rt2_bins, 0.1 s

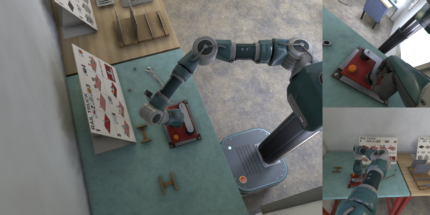R 542 -156 51, 1 -1 -100, -100 0 -1, 2, tips 18 34 105, 18 58 107, 7 44 71, -10 40 63, -21 39 57. Base. Camera 730 291 1245, -12 -40 -91, -96 29 0

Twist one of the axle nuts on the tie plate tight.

0 128 128 128 129 129 86 255 128 129 128 129 127 128 128 128 127 128 128 128 129 129 127 128 128 128
